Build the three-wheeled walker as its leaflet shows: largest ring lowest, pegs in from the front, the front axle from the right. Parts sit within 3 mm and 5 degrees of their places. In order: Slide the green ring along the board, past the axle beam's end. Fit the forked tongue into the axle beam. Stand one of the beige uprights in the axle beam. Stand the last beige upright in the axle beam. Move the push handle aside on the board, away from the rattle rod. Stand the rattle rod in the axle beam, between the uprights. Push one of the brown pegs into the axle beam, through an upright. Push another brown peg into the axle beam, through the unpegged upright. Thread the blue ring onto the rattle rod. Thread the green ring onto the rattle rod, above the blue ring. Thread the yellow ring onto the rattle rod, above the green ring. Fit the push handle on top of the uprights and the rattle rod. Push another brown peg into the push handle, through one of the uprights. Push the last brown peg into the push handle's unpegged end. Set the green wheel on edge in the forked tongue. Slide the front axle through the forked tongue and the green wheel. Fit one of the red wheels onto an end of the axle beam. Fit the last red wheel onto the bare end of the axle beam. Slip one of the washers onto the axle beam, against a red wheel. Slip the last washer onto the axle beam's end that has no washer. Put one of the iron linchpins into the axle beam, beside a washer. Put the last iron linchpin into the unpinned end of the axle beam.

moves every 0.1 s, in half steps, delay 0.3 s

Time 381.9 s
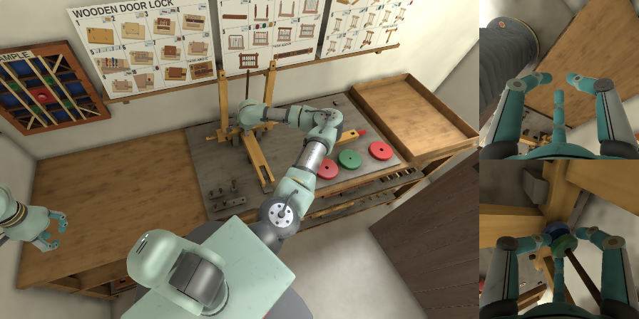C556 R512712441497584554496445584051t500477641i533519647m467520647e575646377 L371680300500600500400500503027t500522646i519489646m481489646e359625231

Rt500459505
Rt500459504
Rt500498500
Rt500504500
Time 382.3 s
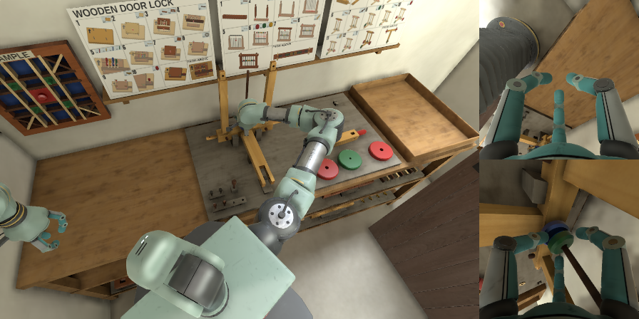C556 R512713440497585553496447585069t500450648i533519647m467520647e575646377 L371680300500600500400500503027t500522646i519489646m481489646e359625231

Rt500506500
R503500494t500506500
R503490485t500506500
R503478467t500506500
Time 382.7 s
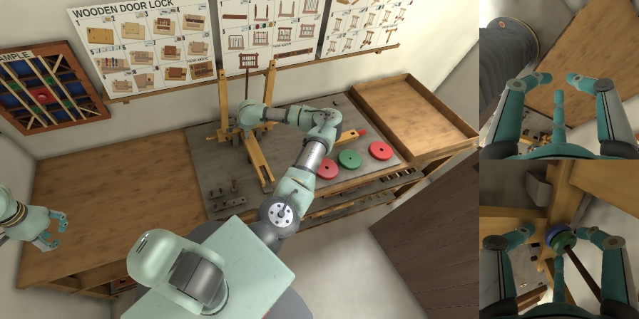C556 R512713440497585553496447585067t500452648i533519647m467519647e574646377 L371680300500600500400500503027t500522646i519489646m481489646e359625231

R504466448t500505499
R503458433t500504499
R503456424500500500500
R494466415
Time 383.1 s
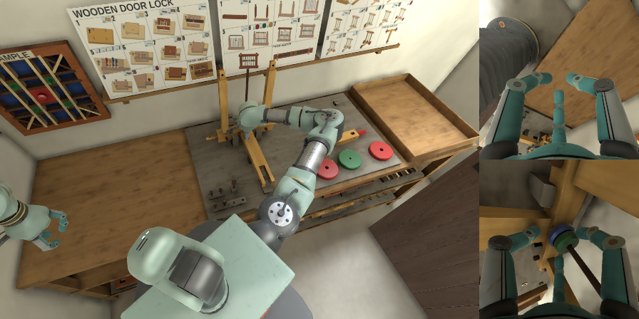C556 R513712436498584554496446584062t500460647i533519647m467519647e577646376 L371680301500600500400500503027t500522646i519489646m481489646e359625231

R480480407
R478492419
R484496448
hold
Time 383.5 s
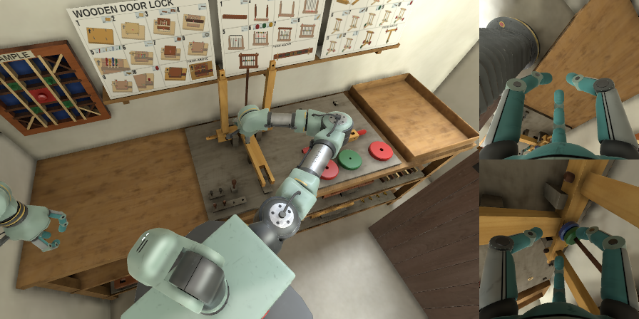C556 R512706424497584554496446584061t500462647i533519647m467519647e581646373 L371679300500600500400500503027t500522646i519489646m481489646e359625231

hold
hold
hold
hold
